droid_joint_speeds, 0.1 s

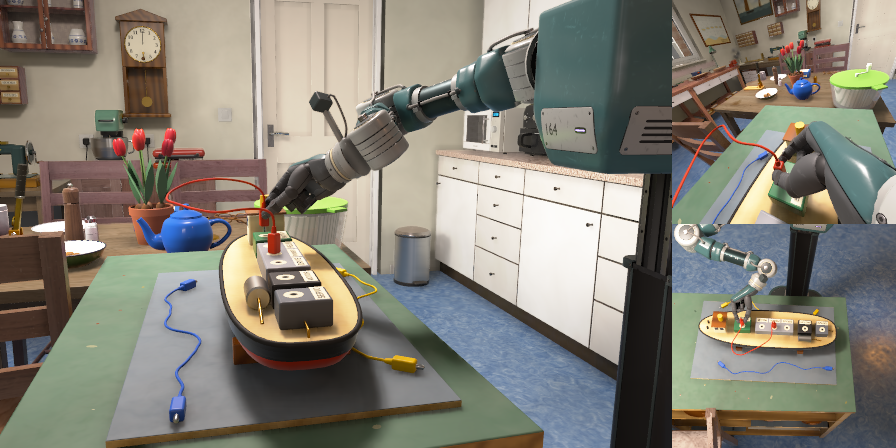R joints 68 53 -91 133 13 -109 168, 509 -191 982, 73 13 -68, 20 -98 3, 3, tips 16 34 125, 16 58 126, 7 45 63, -10 43 56, -22 42 50. Torso joints 716. Camera 496 734 1136, -11 -98 -19, -99 11 0

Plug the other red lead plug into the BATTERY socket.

[-0.03, -0.01, -0.02, -0.01, -0.03, -0.01, -0.02, 1.00, 0.000, 0.000, 0.000, 0.000, 0.000, 0.000, 0.000, 0.000, 0.000, 0.000, 0.000, 0.000, 0.000, 0.000, 0.000, 0.000]
